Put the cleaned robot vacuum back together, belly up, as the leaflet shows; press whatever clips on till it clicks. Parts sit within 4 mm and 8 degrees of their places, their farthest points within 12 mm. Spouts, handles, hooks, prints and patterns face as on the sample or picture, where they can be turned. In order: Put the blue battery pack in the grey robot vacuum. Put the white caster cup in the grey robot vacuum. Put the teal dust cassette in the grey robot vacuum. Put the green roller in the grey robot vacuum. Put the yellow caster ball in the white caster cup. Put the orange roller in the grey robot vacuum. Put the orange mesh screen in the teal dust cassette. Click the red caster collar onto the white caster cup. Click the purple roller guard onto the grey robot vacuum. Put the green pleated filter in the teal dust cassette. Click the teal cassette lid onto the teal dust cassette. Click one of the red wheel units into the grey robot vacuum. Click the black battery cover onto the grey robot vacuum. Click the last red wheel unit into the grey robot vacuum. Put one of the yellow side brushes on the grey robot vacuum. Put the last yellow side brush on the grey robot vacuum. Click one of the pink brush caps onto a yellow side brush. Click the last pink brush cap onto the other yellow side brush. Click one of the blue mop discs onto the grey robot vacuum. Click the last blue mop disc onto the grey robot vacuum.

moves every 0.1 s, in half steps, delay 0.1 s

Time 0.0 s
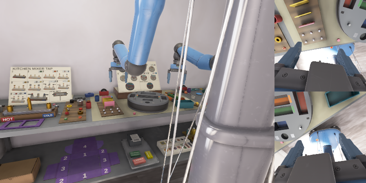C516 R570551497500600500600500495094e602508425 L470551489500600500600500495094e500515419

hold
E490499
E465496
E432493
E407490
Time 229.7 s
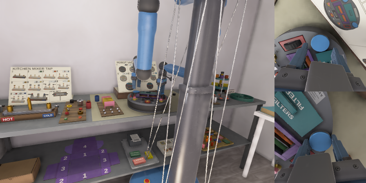C516 R554585545500600501554500584056e618531497 L501575550500600500554500584064e512531472

R501514498
R501522498
R503524499498500499500
R503522499
R503508499
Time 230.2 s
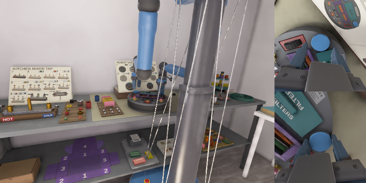C516 R554585545499600501554500584056e617531497 L501575549499600500554500584064e512531472

R503496499
R501494498
hold
hold
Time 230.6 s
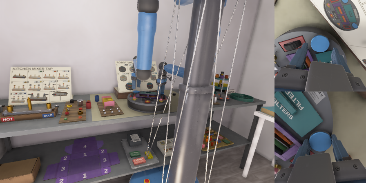C516 R554585545500600500554500584056e618531497 L501575550500600500554500584064e511531472

hold
R501496498499500502510
R501498498499500502507
R501500498
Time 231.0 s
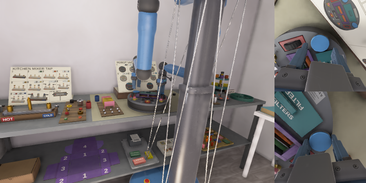C516 R554585545500600500554500584065e618531497 L501575550500600500554500584064e512531472

hold
hold
hold
hold
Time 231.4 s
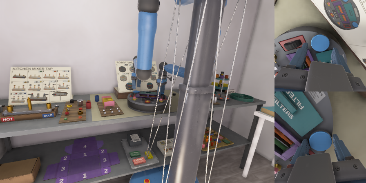C516 R554585545499600500554500584063e618531496 L501575550500600500554500584064e512531472

hold
R500478500 L472494490
R506458502 L441488481
R525450513 L422484474
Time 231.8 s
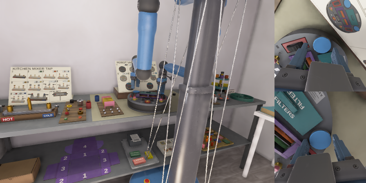C516 R554582545499600500554501584063e618531497 L497574549500600500554500584064e511531471

R546452527 L414482473498500499530
R570472542 L410482472
R586494550501500498530 L414484473
R594504553 L428486476
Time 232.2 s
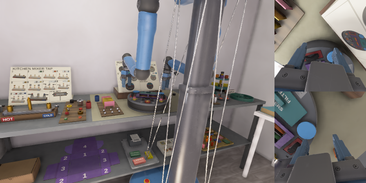C516 R568574553499600500554501584063e619531493 L476571542501600500554500584082e508531472

R594504553 L443488481
R579504546 L467492490
R562502535
R535502521
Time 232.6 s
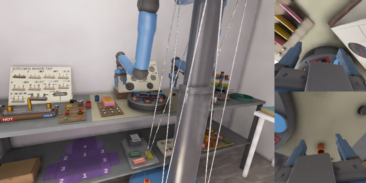C516 R584575562499600500554501584085e618531491 L468569539500600500554500584094e507530473

hold
hold
hold
hold
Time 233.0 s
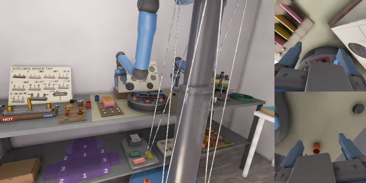C516 R587575564500600500554500584093e617531492 L468569539500600500554500584094e507530473

hold
hold
hold
hold
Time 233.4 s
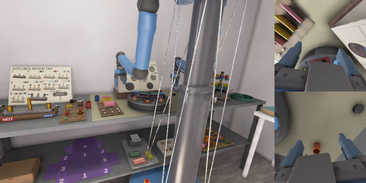C516 R587575564500600500554500584093e617531491 L468569539500600500554500584094e507530473

hold
hold
hold
hold
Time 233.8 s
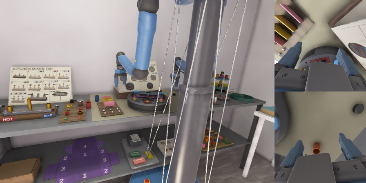C516 R587575564500600500554500584093e617531491 L468569539500600500554500584094e507530473

done
